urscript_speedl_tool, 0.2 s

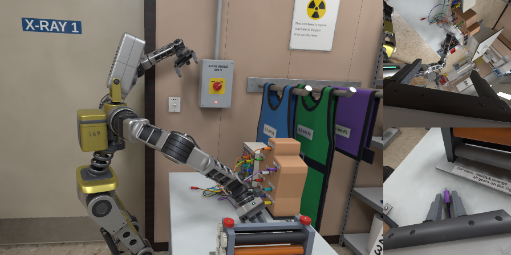R 285 547 745, 52 68 -52, -71 0 -70, 22. L -23 -6 1373, 28 62 -73, 73 -64 -26, 110. Base. Camera 1385, 1 23 97, 100 -4 0

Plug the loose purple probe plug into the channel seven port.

speedl(in_tool([-0.007, -0.001, 0.006, -0.02, -0.01, 0.00]), a=5) # right
rq_move(255) # right
speedl(in_tool([0.000, 0.000, 0.000, 0.00, 0.00, 0.00]), a=5) # left
rq_move(0) # left
set_base([0.000, 0.000, 0.00])
